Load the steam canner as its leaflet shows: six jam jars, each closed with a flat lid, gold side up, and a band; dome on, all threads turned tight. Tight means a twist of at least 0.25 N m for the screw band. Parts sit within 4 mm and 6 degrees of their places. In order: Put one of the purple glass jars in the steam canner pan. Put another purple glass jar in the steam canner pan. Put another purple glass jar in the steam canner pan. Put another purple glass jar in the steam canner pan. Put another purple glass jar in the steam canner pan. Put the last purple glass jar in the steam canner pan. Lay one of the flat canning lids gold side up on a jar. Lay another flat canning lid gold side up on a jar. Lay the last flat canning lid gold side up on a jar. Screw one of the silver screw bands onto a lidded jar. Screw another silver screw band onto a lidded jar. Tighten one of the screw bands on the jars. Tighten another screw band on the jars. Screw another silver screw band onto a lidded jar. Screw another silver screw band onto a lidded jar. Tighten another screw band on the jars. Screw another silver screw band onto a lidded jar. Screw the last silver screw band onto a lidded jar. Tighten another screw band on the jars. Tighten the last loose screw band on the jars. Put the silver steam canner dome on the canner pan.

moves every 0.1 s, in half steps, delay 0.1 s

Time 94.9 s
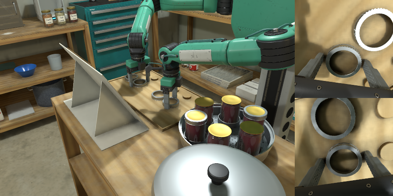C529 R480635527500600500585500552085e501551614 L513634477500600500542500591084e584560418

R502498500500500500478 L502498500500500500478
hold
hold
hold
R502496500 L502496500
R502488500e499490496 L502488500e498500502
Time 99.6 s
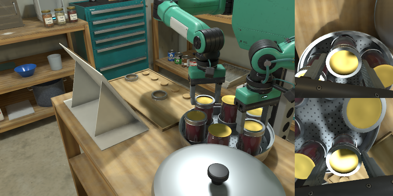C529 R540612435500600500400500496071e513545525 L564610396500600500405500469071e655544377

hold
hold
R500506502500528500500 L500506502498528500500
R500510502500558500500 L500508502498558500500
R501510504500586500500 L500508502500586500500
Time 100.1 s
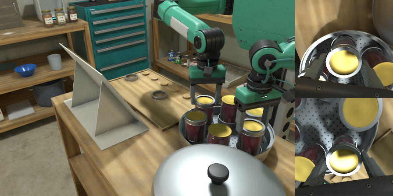C529 R540612435500600499400500503071e513545524 L564610396500600500403500476071e655545377

R501510504500604500500 L500508502502604500500e496502501
R500510502500614500500 L500508502502614500500e496500501
R500510502500616500500 L500508502500618500500e496502501
R500510502500616500500 L500508502502616500500e498506500
R500510502500616500500e502496498 L500508502502616500500e498508500
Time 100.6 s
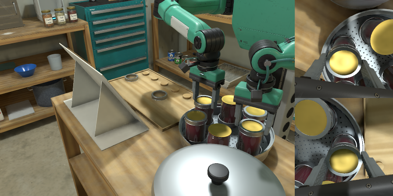C529 R540612435500600500448500585071e513544524 L564611396500600500427500569071e655545377

R500510502500616500500e503496496 L502508502502616500500e500508498
R500510502500616500500e501492496 L502508502502616500500e496506503
R500510502500616500500 L503508504502616500500e498506500
R500510502500614500500 L502508502502616500500e494506501
R500510502500616500500 L502508502502618500500e494506501
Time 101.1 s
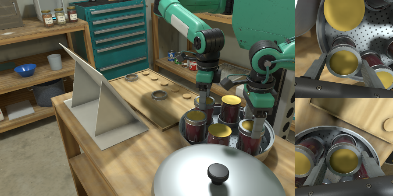C529 R540612436500600500537500593071e514542524 L564611396500600500511500599071e655545377

R500510502500616500500 L502508502502616498500e494504501
R500510502500616500500 L502508502502616498500
R500510502500616502500 L500508502502616498500
R500510502500616502500 L500508502502616498500e494506499
R498510502500616500500 L502508502500616498500e494502501
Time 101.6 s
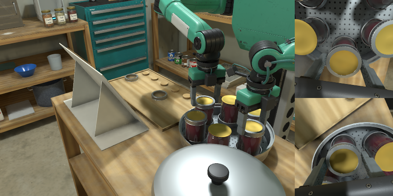C529 R540612436500600500600500506071e514539523 L564611396500600500595500532071e655546377

R498510500500616500500 L503508504500616498500e494500501
R498510502500616502500 L503508504502616498500e494506501
R498510502500616502500 L502508502502616498500e494504501
R501510504500616500500 L502508502500616498500e494504501
R501510504502616500500 L502508502500616498500
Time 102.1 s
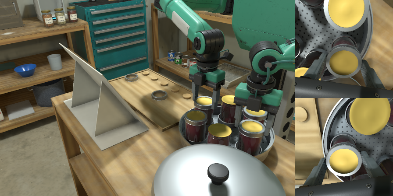C529 R540613435500600500556500417071e515536523 L564611396500600500576500435071e655546377

R499510504502610500500 L502508502500612498500
R501508504502592500500e507486493 L503508504500592498500
R501506504502570500500 L501506504500568498500
R501506504502538500500 L501506504500538498500
hold
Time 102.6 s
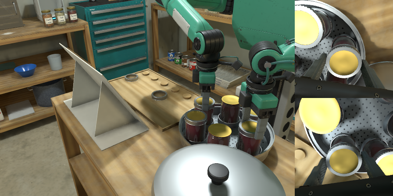C529 R540613435500600500480500402071e517532522 L564611396500600500507500400071e655547377

hold
hold
R501502504502502500513 L502502502500500500513
R501500504 L501498504
R500496502500500500500
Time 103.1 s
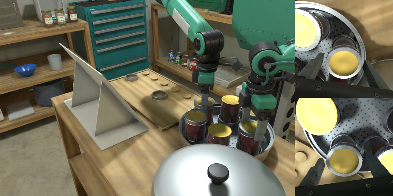C529 R540613435500600500477500403083e517531522 L564612396500600500504500400083e655547377

R501494504500494500500 L501494504498496500500
R501494504500474500500 L502494502498474500500
R500494502500448500500 L500494502500448500500
R500494502500420500500 L500492502500420500500e494496501
R501492504500400500500 L500492502500400500500e496496501
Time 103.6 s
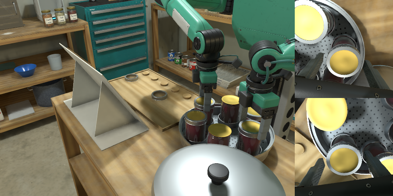C529 R540612435500600501503501400084e517532522 L564611396500600500529500404084e655547377

R501492504500392500500 L501492504498392500500e496494501
R501492504500390500500 L501492504500390500500e496498501
R500492502500390498500 L500490502500390500500e496498501
R500492502500392498500 L500490502500390498500e492498501
R500492502500390500500 L501492504500390498500e494494501
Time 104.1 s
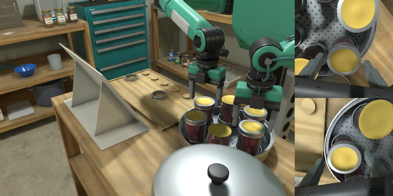C529 R540611435500600501584500446084e515535523 L564609396500600500595500470084e655545377

R501492504498390500500 L501492504500390500500e498496500
R501492504498390500500 L500490502498390500500e496498501
R501492504500390500500 L500490502498390500500e496498501
R500494502500390500500 L500492502498390500500e496498501
R500494502500390498500 L502496502500390500500e498498500
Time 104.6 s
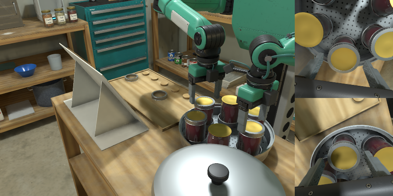C529 R540609436499600500591501540084e514538524 L564607396500600500577500563084e655544377

R502496502500390498500 L500498502500390500500
R502498502500390500500 L500498502500390500500
R500500502500390500500 L501498504500390500500e498498500
R500498502500394500500 L501496504500394500500
R501498504500412500500 L501496504500414500500
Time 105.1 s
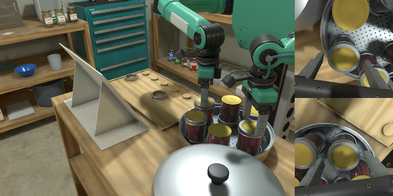C529 R540609435500600500516500599084e513541524 L564607396500600500489499599084e655544377

R501498504500436500500 L500498502500436500500
R501498504500466500500 L502500502500464500500
R500498502500488500500
hold
hold
